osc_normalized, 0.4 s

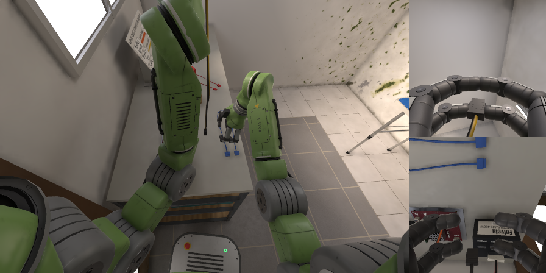R 519 -32 1039, 2 31 -95, -98 -17 -8, 38, tips 18 -27 131, 18 27 130, -18 27 130, -18 -27 130. L 577 76 1556, 96 4 29, -29 -1 96, 0, tips 18 6 129, 18 -3 129, -18 -16 129, -18 14 127. Base. Camera 106 6 1586, 58 5 -81, 9 -100 0

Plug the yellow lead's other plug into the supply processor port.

[-0.003, 0.159, -0.037, -0.035, 0.001, 0.000, 0.58, 0.000, 0.027, -0.012, 0.000, -0.048, -0.016, 0.000, -0.048, -0.016, 0.000, 0.046, -0.014, 0.000, -0.002, 0.000, 0.000, 0.000, 0.000, 1.00, 0.000, 0.000, 0.000, 0.000, 0.000, 0.000, 0.000, 0.000, 0.000, 0.000, 0.000, 0.000, 0.000, 0.000, 0.000]
